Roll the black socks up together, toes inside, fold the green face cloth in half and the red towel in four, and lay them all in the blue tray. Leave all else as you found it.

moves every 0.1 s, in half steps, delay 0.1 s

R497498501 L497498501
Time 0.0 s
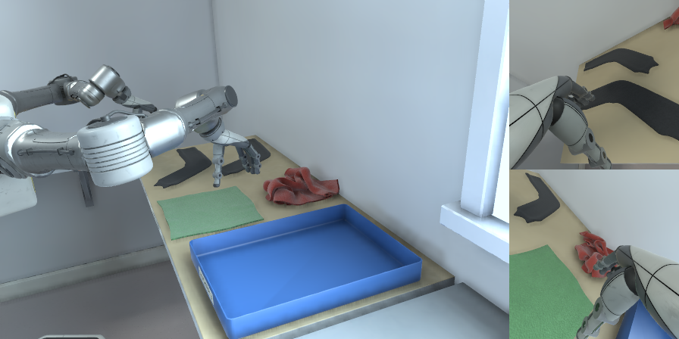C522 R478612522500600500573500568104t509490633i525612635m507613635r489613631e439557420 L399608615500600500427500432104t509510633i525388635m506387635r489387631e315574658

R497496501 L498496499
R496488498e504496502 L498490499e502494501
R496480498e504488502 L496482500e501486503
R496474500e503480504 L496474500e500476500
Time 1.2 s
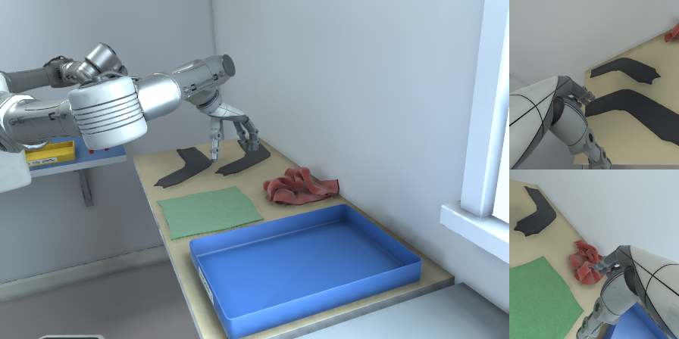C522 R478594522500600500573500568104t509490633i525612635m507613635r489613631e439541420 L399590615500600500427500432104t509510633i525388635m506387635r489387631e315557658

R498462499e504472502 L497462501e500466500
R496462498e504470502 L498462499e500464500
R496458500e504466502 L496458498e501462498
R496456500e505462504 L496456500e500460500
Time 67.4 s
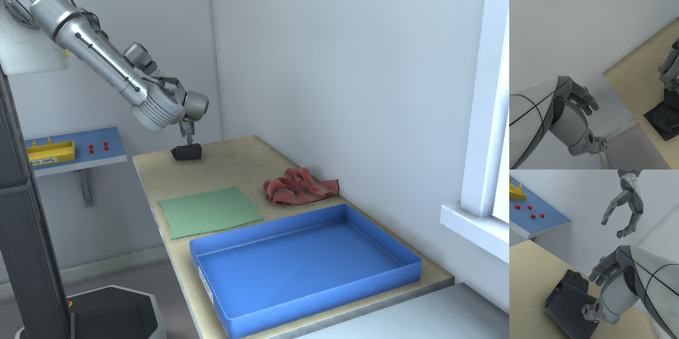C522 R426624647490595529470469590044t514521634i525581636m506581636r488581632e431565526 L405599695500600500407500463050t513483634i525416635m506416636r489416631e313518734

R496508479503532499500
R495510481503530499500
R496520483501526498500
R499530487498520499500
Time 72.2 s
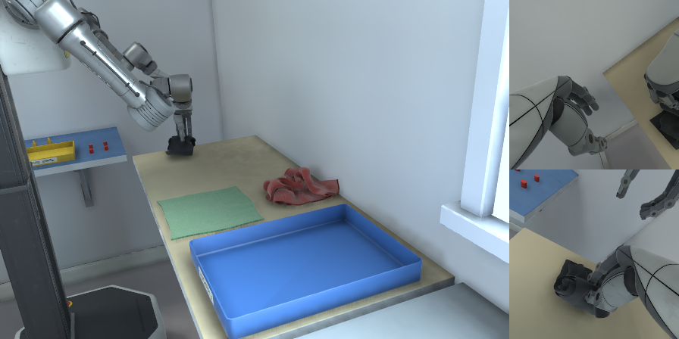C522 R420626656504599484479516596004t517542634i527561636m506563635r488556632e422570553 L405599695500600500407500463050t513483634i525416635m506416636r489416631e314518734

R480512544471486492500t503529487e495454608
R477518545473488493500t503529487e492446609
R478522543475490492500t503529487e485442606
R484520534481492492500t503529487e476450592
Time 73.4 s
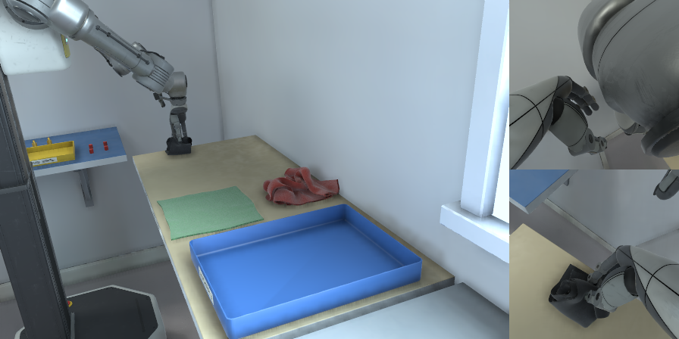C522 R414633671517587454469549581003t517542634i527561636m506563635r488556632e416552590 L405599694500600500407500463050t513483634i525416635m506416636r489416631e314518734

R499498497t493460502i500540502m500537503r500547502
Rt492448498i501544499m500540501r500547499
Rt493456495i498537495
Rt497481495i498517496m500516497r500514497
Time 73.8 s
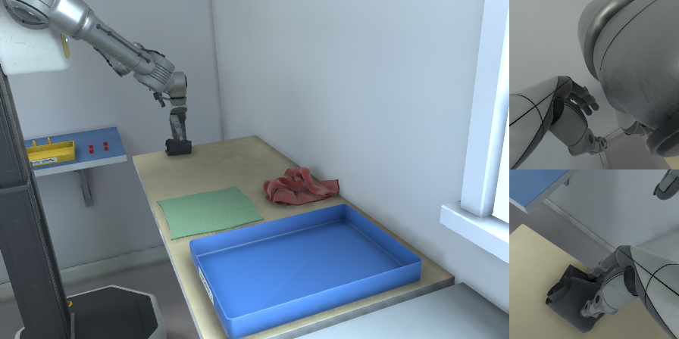C522 R414633671517587454469549581072t511508637i527596639m507597638r488599635e417551590 L405599695500600500407500463050t513483634i525416635m506416636r489416631e314518734

Rt499495499
hold
hold
Ri500499500e505488509
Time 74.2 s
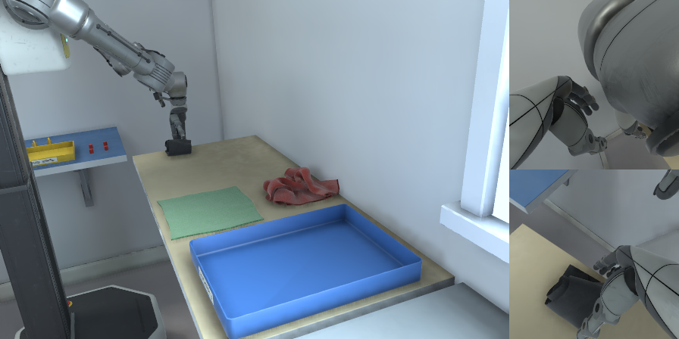C522 R414633671517587454469549581104t509489633i525613635m507612635r488613632e417551590 L405599695500600500407500463050t513483634i525416635m506416636r489416631e314518734

hold
Re504486510
R498494499
R498488499504500500500e514486502
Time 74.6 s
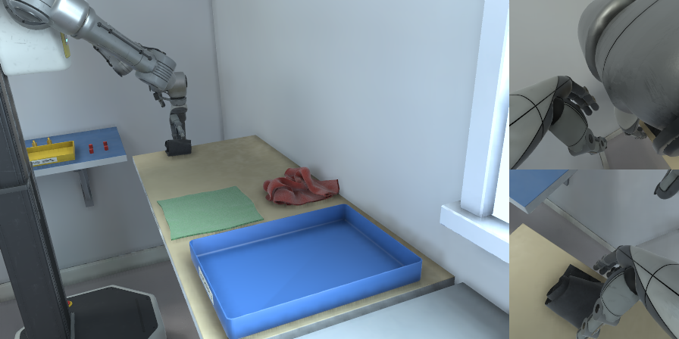C522 R414633671517587454469549581104t509490633i525612635m507613635r488613632e419549591 L405599695500600500407500463050t513483634i525416635m506416636r489416631e314518734

R495482502512500503500e528484490
R496474505519500508500e540480482
R500468500524500510500e547486465
R503462493528500511500
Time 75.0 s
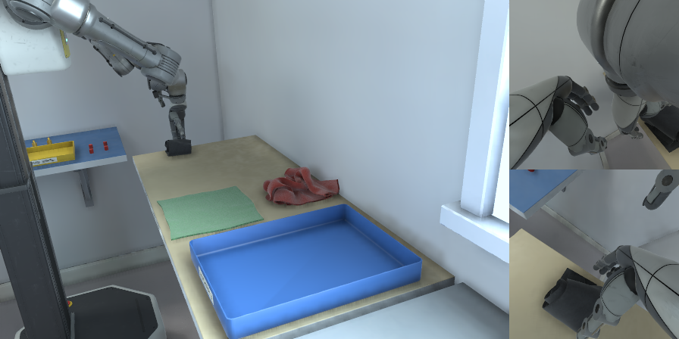C522 R413629672515591461468542585104t509490633i525612635m507613635r488613632e425546588 L405599695500600500407500463050t513483634i525416635m506416636r489416631e314518734

R505462483531500513500
R508468471531500513500
R511480461531500513500
R512490460530500512500
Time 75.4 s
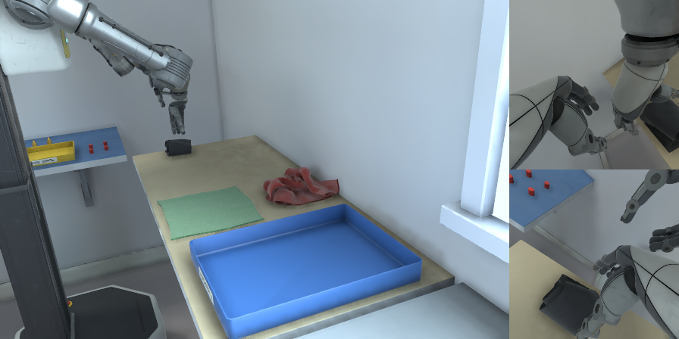C522 R414622670507598482465520592104t509490633i525612635m507613635r488613632e435548573 L405599695500600500407500463050t513483634i525416635m506416636r489416631e314518734

R511498463522500509500
R509502473515500506500e499524450
R505504483509502504500e495520470
Re496508490
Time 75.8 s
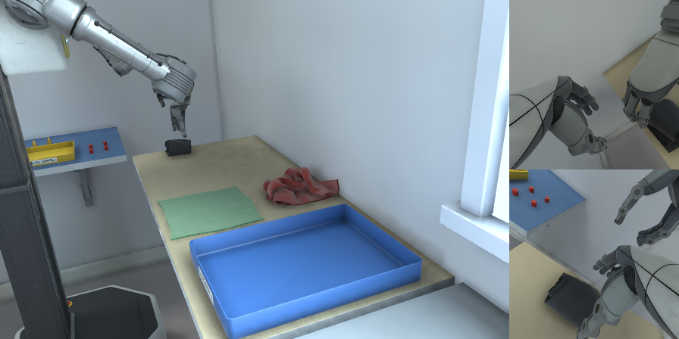C522 R416621664501600499464501593104t509490633i525612635m507613635r488613632e438554557 L405599694500600500407500463050t513483634i525416635m506416636r489416631e313518734

hold
hold
hold
R494502500
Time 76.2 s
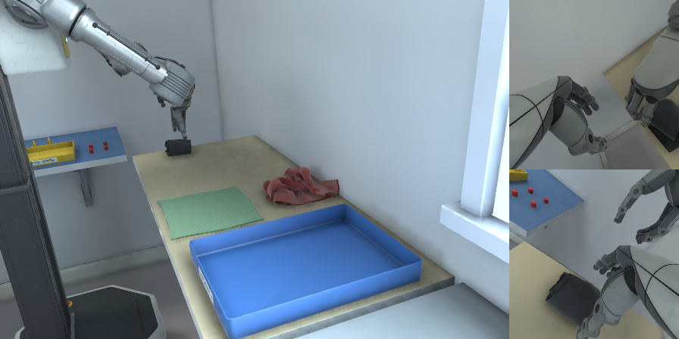C522 R416622663500600500465500594104t509490633i525612635m507613635r488613632e438555555 L405599695500600500407500463050t513483634i525416635m506416636r489416631e314518734

R488508502
R481516503
R481524505
R483530504
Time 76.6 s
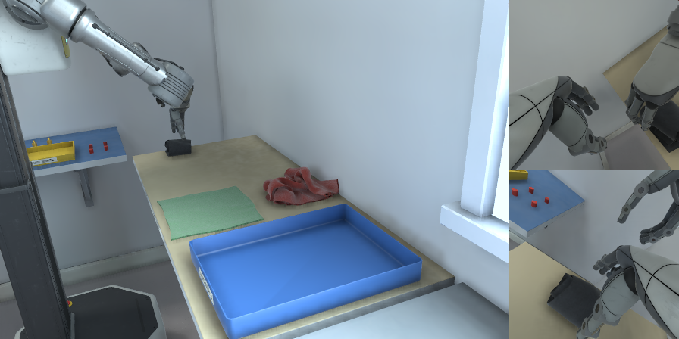C522 R414624664500600500465500594104t509490633i525612635m507613635r488613632e436556556 L405599695500600500407500463050t513483634i525416635m506416636r489416631e314518734

R488534502
R496534498
R497534497
R497532497
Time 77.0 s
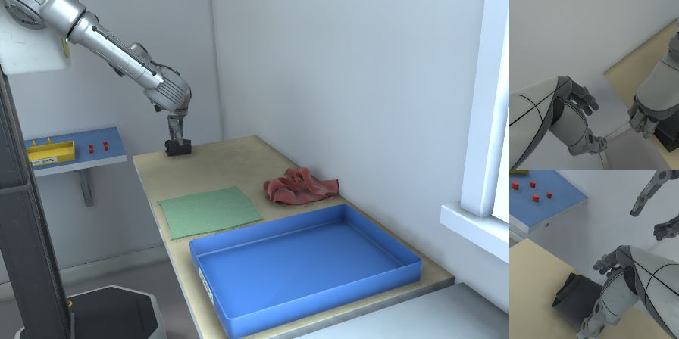C522 R412631665500600500465500594104t509490633i525612635m507613635r488613632e432560558 L405599695500600500407500463050t513483634i525416635m506416636r489416631e314518734

R499528497
R499518497
R499512497
hold
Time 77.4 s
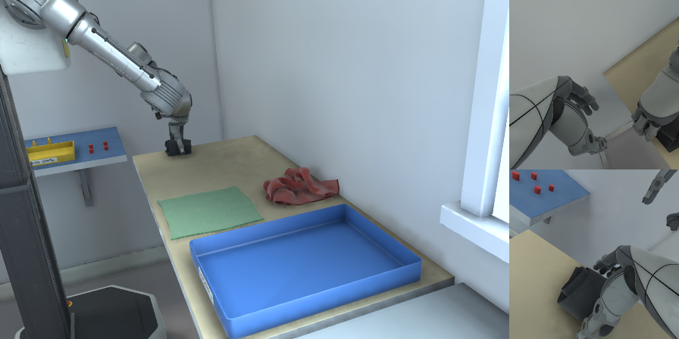C522 R412638665500600500465500594104t509490633i525612635m507613635r488613632e429562558 L405599695500600500407500463050t513483634i525416635m506416636r489416631e314518734

hold
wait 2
Rt501504501i500496501m500498500r500498499
Rt501507501i500492501m500495500r500495499
Rm500495500
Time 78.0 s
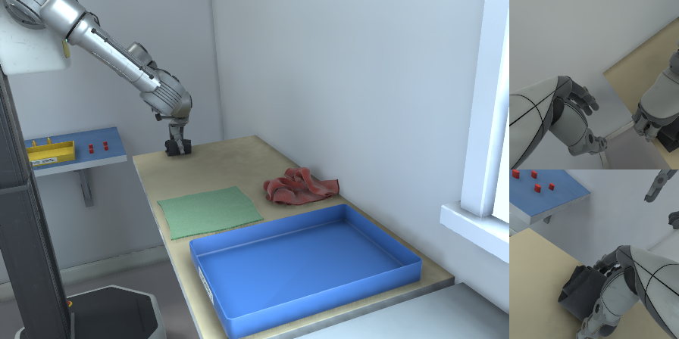C522 R412639665500600500465500594104t509491633i525611635m507612635r488613632e429562559 L405599695500600500407500463050t513483634i525416635m506416636r489416631e314518734

Rt501504500i500496500m500495500r500494500
Rt501504500i500496500m500495500r500494500
Rt501504500i500496500m500495500r500494500
Rt501504500i500496500m500495500r500494500
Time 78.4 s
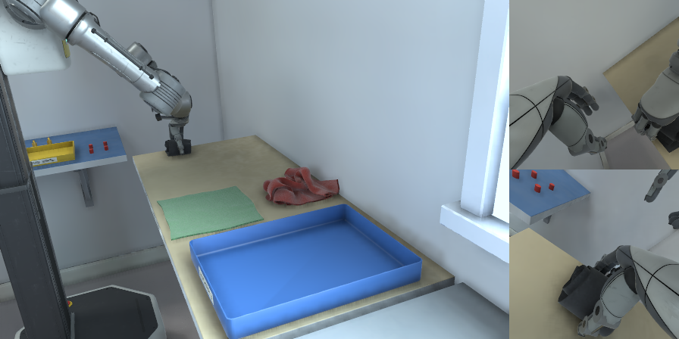C522 R412639665500600500465500594090t510498634i525603636m507605635r488605631e429562559 L405599695500600500407500463050t513483634i525416635m506416636r489416631e314518734

Rt501504500i500496500m500495500r500494500
Rt501504500i500496500m500495500r500494500
Rt501504500i500496500m500495500r500494500
Rt501504500i500496500m500495500r500494500
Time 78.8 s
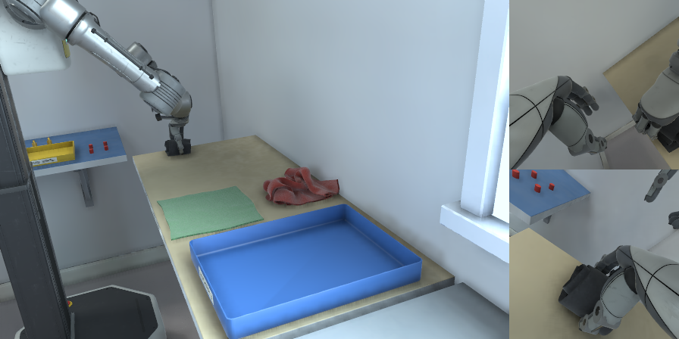C522 R412639665500600500465500594078t511504634i525597636m507599635r488597631e429562559 L405599695500600500407500463050t513483634i525416635m506416636r489416631e314518734

Rt501504500i500496500m500495500r500494500
Rt501504500i500496500m500495500r500495500
Rt501505500i500496500m500495500r500495500
Rt501505500i500496500m500495500r500495500
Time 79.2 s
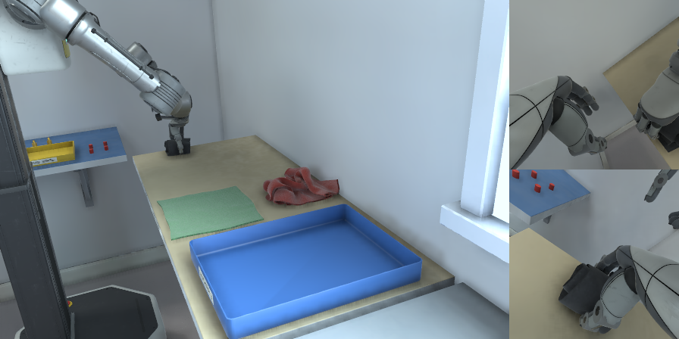C522 R412639665500600500465500594068t512508634i525592636m506593635r488590631e429562559 L405599695500600500407500463050t513483634i525416635m506416636r489416631e314518734

Rt501505500i500496500m500495500r500495500
Rt501505500i500495500m500495500r500495500
Rt501505500i500495500m500495500r500495500
Rt501505500i500495500m500495500r500495500
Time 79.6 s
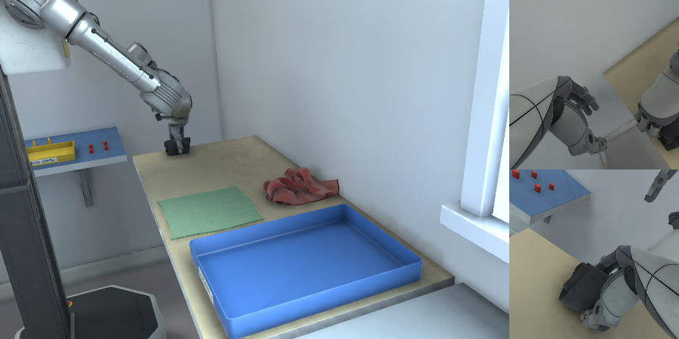C522 R412639665500600500465500594058t512513634i525587636m506587635r488584631e429562559 L405599695500600500407500463050t513483634i525416635m506416636r489416631e314518734

Rt501504500i500495500m500495500r500496500
Rt501504500i500494500m500495500r500496500
Rt501504500i500494500m500495500r500496500
Rt501504500i500494500m500495500r500496500
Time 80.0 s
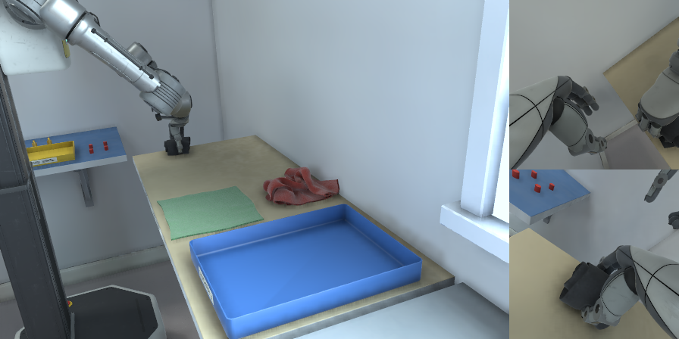C522 R412639665500600500465500594047t513518634i525580636m506581635r488578631e429562559 L405599695500600500407500463050t513483634i525416635m506416636r489416631e314518734

Rt501504500i500494500m500495500r500496500
Rt501504500i500494500m500495500r500496500
Rt501504500i500494500m500495500r500496500
Rt501505500i500493500m500495500r500496500
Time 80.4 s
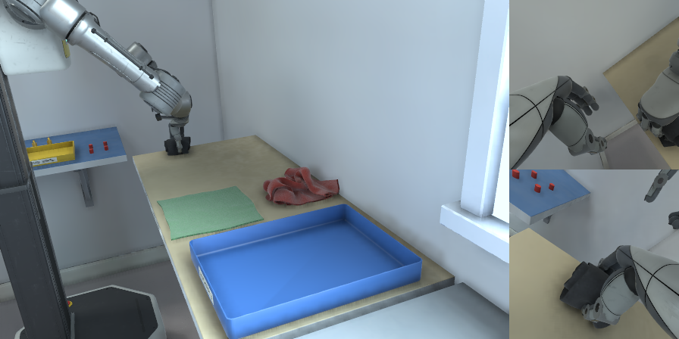C522 R412638665500600500465500594037t514521634i525573636m506575635r488573631e429562559 L405599695500600500407500463050t513483634i525416635m506416636r489416631e314518734

Rt501505500i500493499m500494499r500496500
Rt501505500i500493499m500494499r500496500
Rt501506500i500493500m500494500r500496500
Rt501506500i500495500r500496500
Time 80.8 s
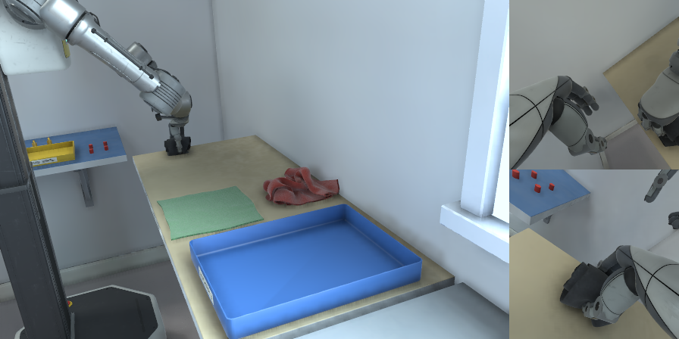C522 R412638665500600500465500594027t514524634i525566635m506569635r489568631e429562559 L405599695500600500407500463050t513483634i525416635m506416636r489416631e314518734

Rt501507500m500495500r500496500
Rt501503499m500494499r500495500
Rt501508499i499495499m500498499r500494500
Rt501514497i499491497m500497498r500493500
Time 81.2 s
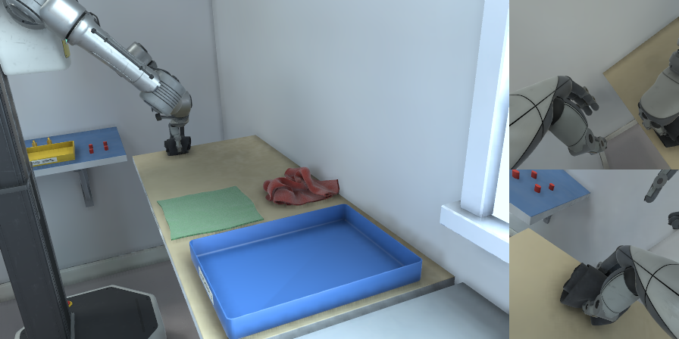C522 R412638665500600500465500594022t514526635i525563636m507565636r489563631e429562559 L405599695500600500407500463050t513483634i525416635m506416636r489416631e314518734

Rt502519496i498489497m500496498
Rt502518496i498490497
Rt502517496i498491497
Rt502517496i498490497m500496499r500497499
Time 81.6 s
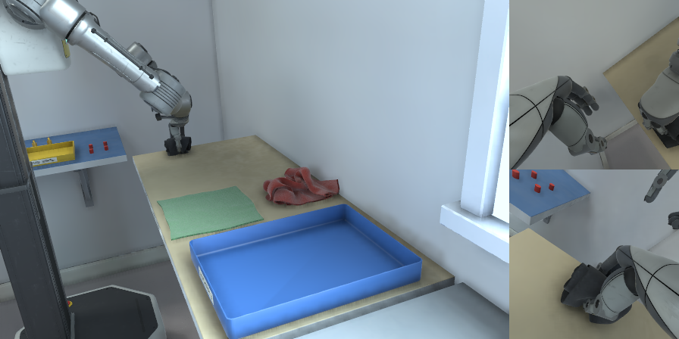C522 R412638665500600500465500594016t515530634i525560636m507563635r488559632e429562559 L405599695500600500407500463050t513483634i525416635m506416636r489416631e314518734

R499492497t502517496r500496499
R499482497t502517496m499495499
R502468496t502518495i499489496r500496499
R505452493t502518495m500495498 L500496496
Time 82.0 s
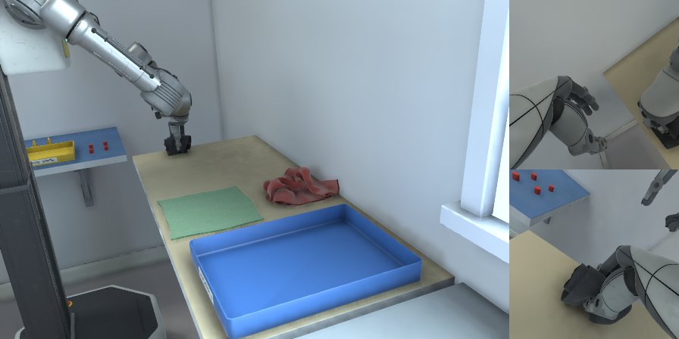C522 R412636665500600500465500594014t515531635i525559636m506562635r488558632e430562558 L405599695500600500407500463050t513483634i525416635m506416636r489416631e314518734

R518444483500504500500t502518495m500495498r500496499 L502492490
R528440473499508502500t502518495 L503488486
R544438460499512502500t502518495 L506484481
R557438450500516500500t502518495 L508482480
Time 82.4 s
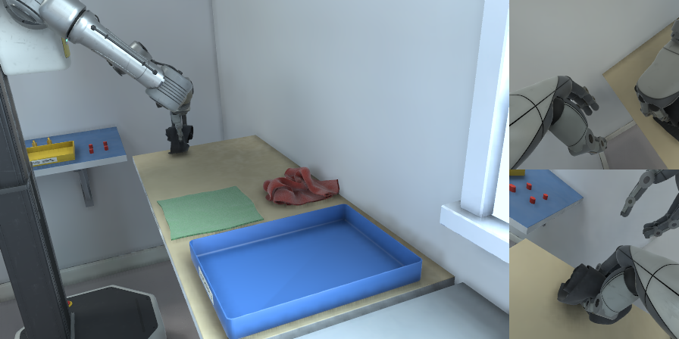C522 R417624661500600500469500595013t515531635i526559636m506562635r488557632e435558553 L406598693500600500407500463050t513483634i525416635m506416636r489416631e314518734

R566444445500518500500t502518495 L509482478e521500502
R569450442500520500500t502518495 L507484477e522502500
R571462438500522500500t502518495 L509490478500504500500e518506499
R573474437500526500500t502518495 L508498480e516510498
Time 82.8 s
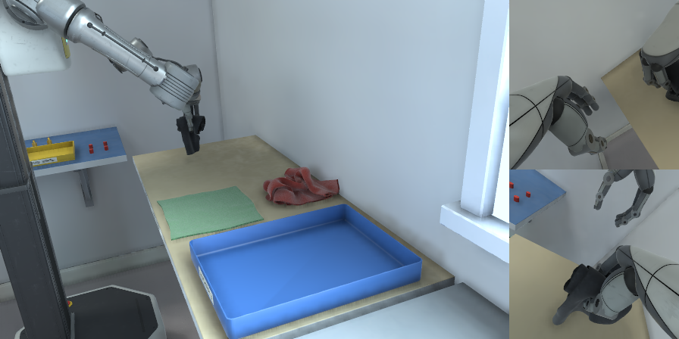C522 R432613650500600501483499599013t515531635i526558636m506561635r488557632e442554539 L408595689500600500407500463050t513483634i525416635m506416636r489416631e318519734

R577486434497532501500t502518495 L506504481501506498500e514512497
R577494432497534501500t502518495 L505508483501506498500
R579498433500534500500t502518495 L505510483500506500500
R580498431501534498500t502518495 L505510483500506500500
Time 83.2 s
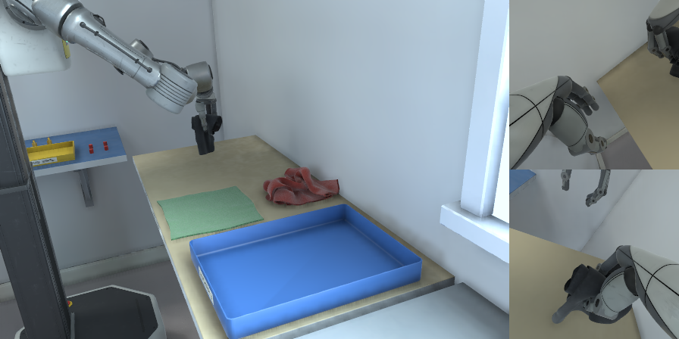C522 R449610636499600500506500600013t515531634i526558636m506561635r488556632e443553525 L410596685500600500405500468050t513483634i525416635m506416636r489416631e320521734

R580498431501536498500t502517495 L507510483501508498500
R580498431500536500500t502517495 L507510483501508498500
R579498433498534499500t502517495 L506510481500506500500
R579498433498534499500t502517495 L505510483500506500500
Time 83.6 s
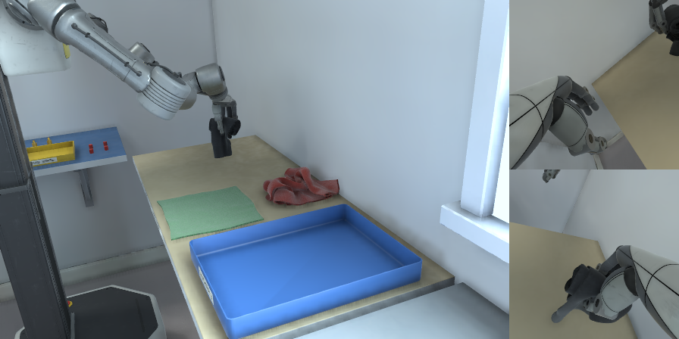C522 R466610621499600501532500595012t515532634i526558636m506561635r488556632e441553512 L411599682501600500404501473050t513483634i525416635m506416636r489416631e322524733

R579498433501536498500t502517495 L505510483501506498500
R577498432501536498500t502517496 L505512483501508498500
R578496430498534499500t502516496e497490475 L505510483500508500500
R579496433498534499500t502517495r501497499e499488480 L505510483500506500500
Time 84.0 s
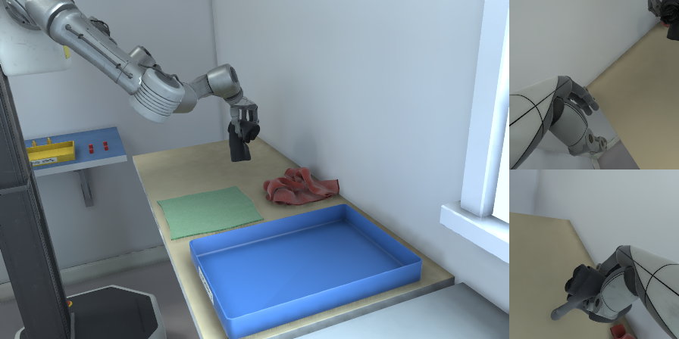C522 R484610607499600501556500583011t516532634i526558636m506561635r488556632e438553504 L413601679501600500402501478050t513483634i525416635m506416636r489416631e324527731

R581496434499536497500t502517495i497489496m500495498r501496499e499494487 L507510483500506500500
R577498434501534498500t502517495 L506510485500506500500
R572498439501532498500t502517495 L504510484501506498500
R564498444498530499500t502517495 L503508486501506498500
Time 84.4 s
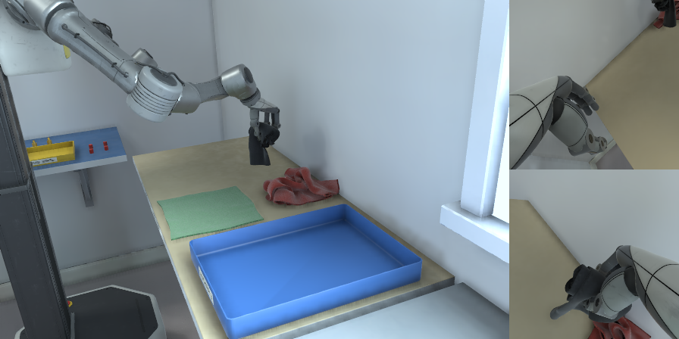C522 R502609593500600501575500567011t516532634i526558636m507561635r489555632e438551500 L415604675501600501402501482050t513483634i525416635m506416636r489416631e327530730

R545498458498522499500t502517495 L502506490
R528496475499514497500t502517495 L500502494500502500500
R512498487t502517495
Rt502517495 L498500499
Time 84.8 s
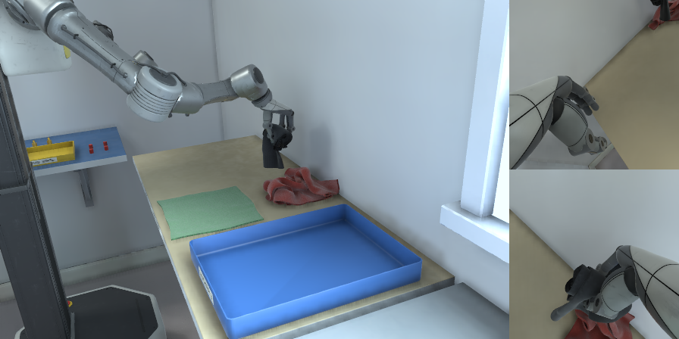C522 R511609586500600500583500555011t516532634i526558636m507561635r489555632e438550499 L415605673501600501401502485050t513483634i525416635m506416636r489416631e328532729

R498498499t502517495
R498498499t502517495
Rt502517495
Rt502517495
